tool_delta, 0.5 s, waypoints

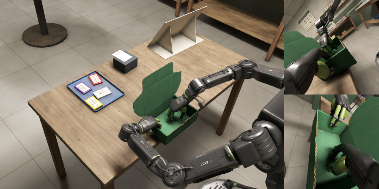R 244 1102 987, 8 100 2, -97 8 -24, 30, tips 15 25 125, 24 69 125, 6 70 125, -10 40 67, -21 39 60. L 115 1074 869, 30 89 33, -63 45 -63, 13, tips 16 -39 121, 24 -67 126, 6 -67 126, -10 -43 56, -22 -42 52. Base. Camera 1921, 3 69 72, 100 -5 0

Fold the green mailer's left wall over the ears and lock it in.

R499497506502500500501t500500500i500500500m500500500r500500500l501500500 L500498499468501501487t504475487i497520493m499519491r500500499l500500500 B500500500
